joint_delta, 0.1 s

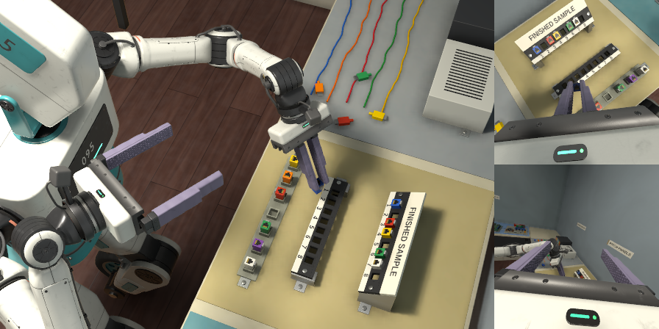R joints 74 31 -10 131 -102 81 21, 392 -59 474, 57 82 -7, 82 -55 14, 128. L joints 61 42 -41 103 -113 92 10, 561 191 103, 40 -29 -87, -57 -82 1, 17. Torso joints 278. Camera 674 -593 1329, -18 53 -83, 95 30 -2

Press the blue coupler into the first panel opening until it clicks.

L508488485499442509591483
